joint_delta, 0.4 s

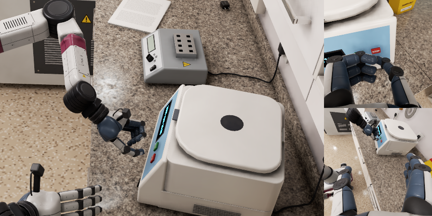R joints 150 94 65 114 -47 -71 40, 418 -332 365, 44 73 -52, 90 -33 29, 126, tips 0 -75 145, 23 74 147, 0 74 147, -23 74 147. L joints 101 29 76 113 -140 -58 162, 609 10 166, 75 -31 -58, -47 -87 -14, 0, tips 0 0 145, 23 -11 109, 0 -11 109, -23 -11 109. Torso joints 330. Camera 480 -1095 1293, 12 75 -65, 99 -7 10

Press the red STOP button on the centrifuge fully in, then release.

L496495498484499509495500t500500500i500500500m500500500r500500500
